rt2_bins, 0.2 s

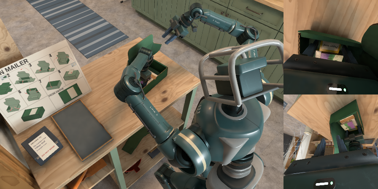R 548 -180 1050, 42 50 -76, -90 36 -26, 36. L 520 56 875, 9 22 -97, 98 13 12, 76. Base. Camera -111 542 1761, 49 -40 -77, -65 -76 -2

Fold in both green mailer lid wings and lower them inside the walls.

0 128 128 128 128 128 128 172 128 128 128 128 128 128 114 128 128 128
